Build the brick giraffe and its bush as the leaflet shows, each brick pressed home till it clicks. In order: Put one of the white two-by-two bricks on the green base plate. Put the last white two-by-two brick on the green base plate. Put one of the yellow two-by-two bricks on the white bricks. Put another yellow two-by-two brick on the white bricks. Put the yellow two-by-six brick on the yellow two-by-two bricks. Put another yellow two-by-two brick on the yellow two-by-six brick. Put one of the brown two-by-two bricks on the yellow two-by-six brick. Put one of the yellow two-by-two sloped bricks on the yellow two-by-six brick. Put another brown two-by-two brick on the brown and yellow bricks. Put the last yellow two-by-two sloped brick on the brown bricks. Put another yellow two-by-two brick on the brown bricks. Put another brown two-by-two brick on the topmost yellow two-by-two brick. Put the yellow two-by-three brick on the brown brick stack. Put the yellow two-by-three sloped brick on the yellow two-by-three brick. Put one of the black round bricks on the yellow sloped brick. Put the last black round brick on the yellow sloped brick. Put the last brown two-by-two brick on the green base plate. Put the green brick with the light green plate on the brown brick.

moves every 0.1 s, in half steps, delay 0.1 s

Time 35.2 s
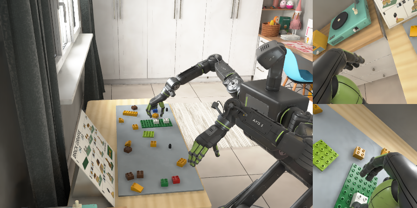C524 R502705673500600500400500492049t515514624i524578625m506578625r490541561l479539555e590634708 L546665500500600500593500537096t515512623i521394624m504394625r487393622l472396602e622634456

R495478390500508500500r500500504
R496488388501508498500l500500503
R496498388501508498500r500500501
R496512388500506500500
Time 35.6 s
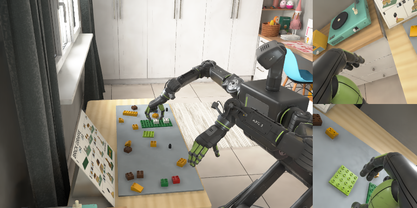C524 R501701649500600500400500498049t515514624i524578625m506578625r490540565l478540558e576647704 L546665500500600500593500537096t515512623i521394624m504394625r487393622l472396602e622634456

R496524393500506500500
R498538401500508500500l501500501e426568441
R499552412502508501500e438560442
R499552439
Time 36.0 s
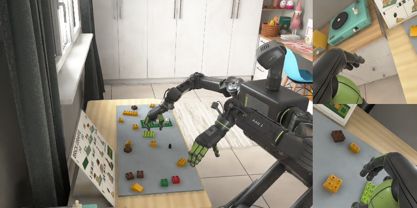C524 R500708627500600500400500504049t515514624i524578625m506578625r490540566l478539559e560662692 L546665500500600500593500537096t515512623i521394624m504394625r487393622l472396602e622634456

R501546469
R503526490
hold
R502498501
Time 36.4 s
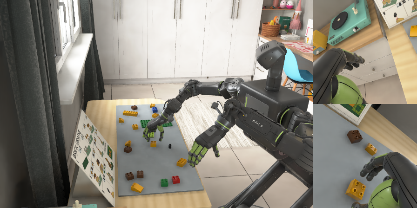C524 R499716620500600501400500505049t515514624i524578625m506578625r490540566l479539560e558667688 L546665500500600500593500537096t515512623i521394624m504394625r487393622l472396602e622634456

hold
R501502498
R498518499
R496532499t500506500i500494500m500495500
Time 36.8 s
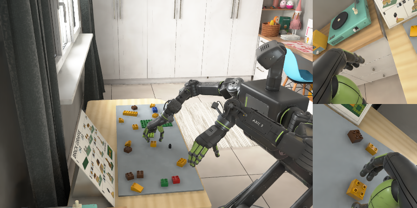C524 R499718620500600501400500505049t515514624i524578625m506578625r490540566l479539560e558667688 L546665500500600500593500537096t515512623i521394624m504394625r487393622l472396602e622634456

R498524499t500512500i500488500m500489500
R500508500t500512500i500488500m500489500
R502498501t500510500i500494500m500490500
R502494501t500498500m500496500
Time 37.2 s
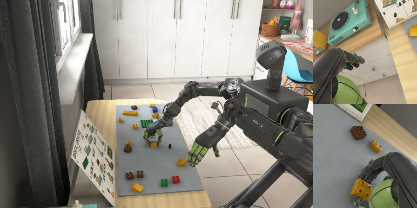C524 R498721620500600501400500504029t515524624i524568626m506568625r490540566l479539560e558669688 L546665500500600500593500537096t515512623i521394624m504394625r487393622l472396602e622634456

R502484499t501505499i499495499m500498499
R502470501t502520494i498489497m500492496r500501498l500500498
R504456507t503534487i497483494m499487493r500500497
R507450512t504536486i498482494m499485494l501500497
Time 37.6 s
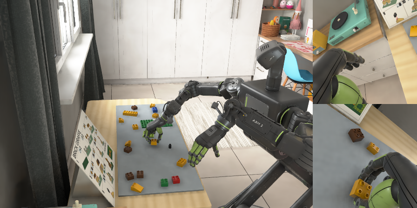C524 R499716621500600501400500505026t515525624i523566625m506566624r490540564l479540558e558667689 L546665500500600500593500537096t515512623i521394624m504394625r487393622l472396602e622634456

R505466510500498500500t504536486i498480493m499484493r500500497
Rt504535486r500500497l501501498
Rl500500498
Rt503533487i497482494m500485494r500500497l500500498
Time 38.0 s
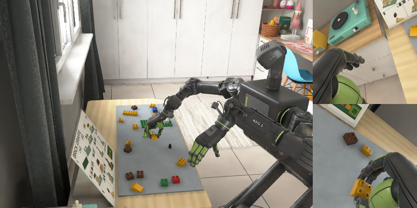C524 R499712622500600501400500504025t515526624i524566625m506566624r490540561l479540555e559665690 L546665500500600500593500537096t515512623i521394624m504394625r487393622l472396602e622634456

Rt503531489i497483495m500486495l500500498
Rt503528490i497484495m500487495r500501497l500501498
R504486507t503526492i498485496m499488496l500501498
R507466519t503524492i498486495m499489496r500501498l500501498
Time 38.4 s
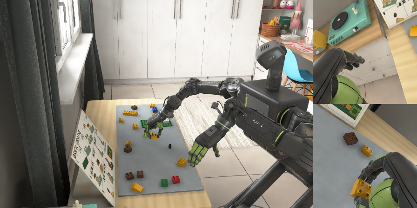C524 R499711623500600501400500504026t515526624i524566626m506567625r490541558l478541553e559664690 L546665500500600500593500537096t515512623i521394624m504394625r487393622l472396602e622634456

R514446537498496499500t502523493i498487496r500501498l500501498
R522434561498494499500t502521494i498488496m500490497
R526432581500494500500t502523493i499487496m500490496r500501499
R529438592500492500500t503525492i499486496m500489496r499502499
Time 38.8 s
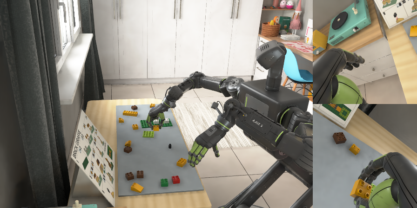C524 R503698635500600500400500500026t515525624i523566625m506566625r490541556l478542551e570653700 L546665500500600500593500537096t515512623i521394624m504394625r487393622l472396602e622634456

R530452596498492499500t503526492
R531466601498492499500t503528491i498485495m499488495
R532484603498494499500e607424525
R533500606498494499500t503527491
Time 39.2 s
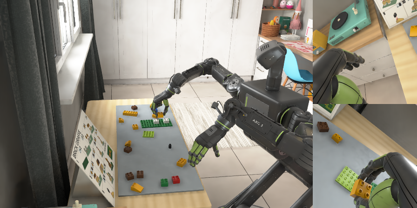C524 R510691657501600499400501494026t515525624i524566625m506566625r490543556l478542551e592634708 L546665500500600500593500537096t515512623i521394624m504394625r487393622l472396602e622634456

R532516603498494499500
R531532601501494498500
R527550591500492500500
R522566580500492500500
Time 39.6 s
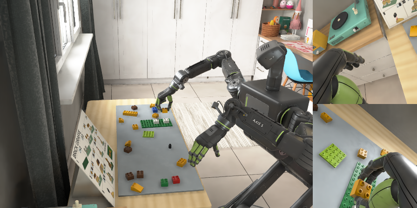C524 R516699679502600498401501489026t515525624i524566625m506566625r490543556l478542551e607625708 L546665500500600500593500537096t515512623i521394624m504394625r487393622l472396602e622634456

R518568560
R511560534
R506540514
hold
